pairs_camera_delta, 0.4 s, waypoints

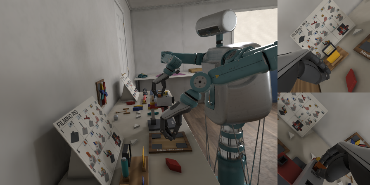R 131 12 1150, 6 98 19, -100 5 2, 11, tips 14 34 124, 22 59 125, 5 59 125. L 125 162 674, 8 98 19, 99 -6 -9, 0, tips 14 -44 124, 24 -51 125, 6 -53 125. Base. Camera 454, -8 -98 -19

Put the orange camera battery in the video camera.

R: position x=-1 y=-1 z=-1 rotation rx=+0.1 ry=+0.1 rz=-0.1 grip=+4 thumb thumb_x=+0 thumb_y=-2 thumb_z=+0 index index_x=+0 index_y=+3 index_z=+1 middle middle_x=+0 middle_y=+2 middle_z=+0 | L: position x=+0 y=+0 z=+0 thumb thumb_x=+1 thumb_y=-3 thumb_z=-1 index index_x=+0 index_y=+2 index_z=+0 middle middle_x=+0 middle_y=+2 middle_z=+0 | base forward=+0 left=+0 turn_left=+0.0
